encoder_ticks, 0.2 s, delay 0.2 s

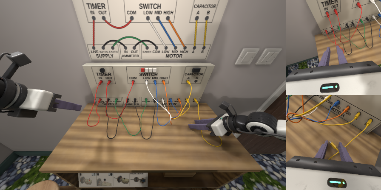R joints 105 77 -125 117 -106 29 -167, 511 -285 878, 57 36 -74, 54 -84 0, 45. L joints 112 82 -88 138 -99 77 -131, 437 282 1066, 63 -10 -77, -16 -99 0, 27. Torso joints 337. Base. Head 1 35. Camera 158 1 1323, 82 1 -57, 2 -100 0
3248,2930,621,3375,843,2375,153,45,3327,2985,1052,3620,921,2925,559,27,337,0,0,2048,2058,2446

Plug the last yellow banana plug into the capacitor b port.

3246,2927,621,3374,840,2373,157,17,3327,2985,1052,3620,921,2925,559,27,337,0,0,2048,2058,2446
